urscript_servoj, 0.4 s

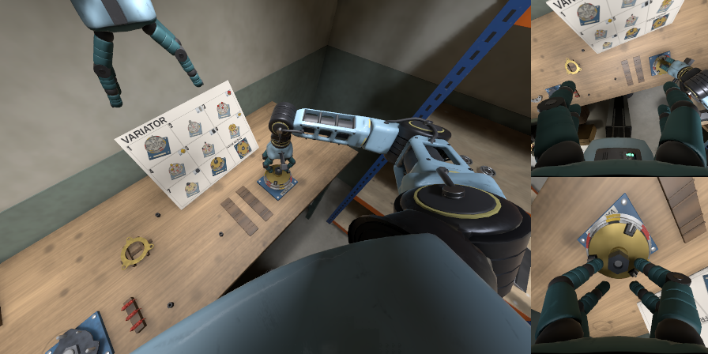R joints 53 58 -66 110 -115 87 158, 454 -256 94, 8 -3 -100, 34 94 0, 40, tips 19 -29 131, 19 27 131, -19 22 131, -19 -22 131. L joints 137 1 -115 59 -39 98 -39, 473 -4 454, 0 0 -100, 0 -100 0, 112, tips 19 66 131, 19 -66 131, -19 -66 131, -19 66 131. Torso joints 782. Base. Camera 117 -34 619, 49 -25 -83, -45 -89 0
servoj([0.9286, 1.0149, -1.1445, 1.9186, -2.0004, 1.5266, 2.7598]) # right
rq_move(165) # right
set_thumb([0.019, -0.029, 0.131]) # right
set_index([0.019, 0.027, 0.131]) # right
set_middle([-0.019, 0.022, 0.131]) # right
set_ring([-0.019, -0.022, 0.131]) # right
servoj([2.3877, 0.0227, -2.0049, 1.0317, -0.6883, 1.7114, -0.6852]) # left
rq_move(0) # left
set_thumb([0.019, 0.066, 0.131]) # left
set_index([0.019, -0.066, 0.131]) # left
set_middle([-0.019, -0.066, 0.131]) # left
set_ring([-0.019, 0.066, 0.131]) # left
set_torso([0.782])
set_base([0.000, 0.000, 0.0000])

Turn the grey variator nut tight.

servoj([0.9700, 1.0279, -1.1936, 1.9214, -1.9219, 1.4551, 1.7695]) # right
rq_move(176) # right
set_thumb([0.019, -0.025, 0.131]) # right
set_index([0.019, 0.025, 0.132]) # right
set_middle([-0.019, 0.025, 0.130]) # right
set_ring([-0.019, -0.024, 0.130]) # right
set_base([0.000, 0.000, -0.0006])
